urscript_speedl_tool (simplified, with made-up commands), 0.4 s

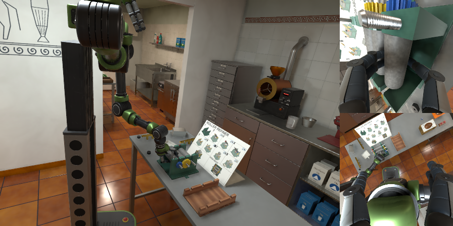R -123 -28 878, 43 90 7, 14 1 -99, 126, tips 0 -75 146, 12 74 147, -12 74 147. L 94 739 1167, 62 69 36, -60 72 -34, 41, tips 0 29 144, 12 -29 146, -12 -29 146. Base. Camera 1666, 4 34 94, 99 -10 0

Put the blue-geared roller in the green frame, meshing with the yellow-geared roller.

right: speedl(in_tool([-0.001, 0.000, -0.001, 0.00, 0.00, 0.00]), a=5)
right: rq_move(0)
right: set_thumb([0.000, 0.000, 0.000])
right: set_index([0.000, 0.000, 0.000])
right: set_middle([0.000, 0.000, 0.000])
left: speedl(in_tool([-0.002, 0.001, 0.001, 0.00, 0.00, 0.00]), a=5)
left: rq_move(201)
left: set_thumb([0.000, 0.000, 0.000])
left: set_index([0.000, 0.000, 0.000])
left: set_middle([0.000, 0.000, 0.000])
set_base([0.000, 0.000, 0.000])
